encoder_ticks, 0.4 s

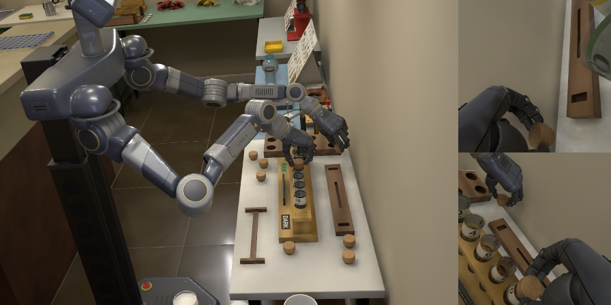R joints 20 62 -62 82 43 -76 25, 591 -35 153, -1 3 -100, 92 39 0, 25, tips 15 26 124, 24 67 125, 6 67 126, -10 43 56, -22 42 51. L joints 25 62 -56 43 74 -43 -64, 741 185 71, 41 9 -91, -55 82 -17, 27, tips 15 -25 124, 24 -67 125, 6 -67 125, -10 -40 63, -21 -39 57. Torso joints 592. Base. Camera 552 -1297 929, -11 86 -50, 99 7 -11
2281,2758,1345,2982,2532,1186,2334,25,15,26,124,24,67,125,6,67,126,-10,43,56,-22,42,51,2327,2750,1407,2532,2886,1559,1317,27,15,-25,124,24,-67,125,6,-67,125,-10,-40,63,-21,-39,57,592,0,0,2048

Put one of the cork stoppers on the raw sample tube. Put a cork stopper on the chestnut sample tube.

2281,2757,1344,2981,2531,1188,2334,10,16,44,119,23,57,123,6,59,122,-10,43,56,-21,42,51,2481,2668,1338,2927,2575,1500,1758,12,16,-41,120,22,-57,123,6,-59,122,-9,-40,59,-21,-39,54,593,0,0,2048
